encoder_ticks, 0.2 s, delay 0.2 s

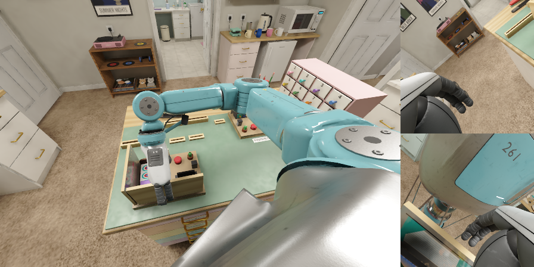R joints 77 38 -76 114 111 -86 -73, 318 -103 130, 1 1 -100, -83 55 -1, 60, tips 15 10 124, 24 84 126, 7 84 125. L joints 115 85 -106 133 74 -58 33, 418 299 196, 0 -1 -100, -94 35 -1, 60, tips 15 -9 125, 24 -84 125, 7 -84 125. Torso joints 318. Base. Head -42 47. Camera 123 -53 533, 51 -46 -73, -67 -74 0
2920,2484,1185,3345,3311,1071,1219,60,15,10,124,24,84,126,7,84,125,3353,3014,845,3560,2887,1391,2423,60,15,-9,125,24,-84,125,7,-84,125,318,0,0,2048,1569,2584

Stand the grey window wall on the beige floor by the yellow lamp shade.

3003,2477,1228,3354,3404,1029,1276,60,15,9,125,24,84,126,7,85,125,3352,3014,844,3560,2885,1393,2423,59,15,-10,125,24,-84,125,7,-83,125,319,0,0,2048,1568,2584
